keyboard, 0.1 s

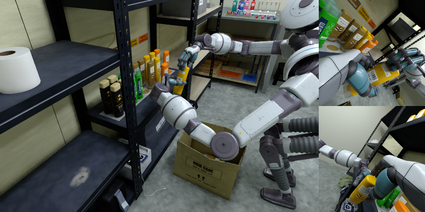R 158 522 1212, -38 84 -39, -58 -54 -61, 33, tips 21 30 153, 30 84 154, 5 82 154. L 128 595 1185, 86 19 48, 50 -10 -86, 71, tips 21 -12 153, 29 -104 155, 5 -103 155. Base. Camera 1339, 0 55 83, 100 0 0

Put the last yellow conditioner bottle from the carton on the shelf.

R> x15 L> z2 thumb 0 -1 0 index 0 2 0
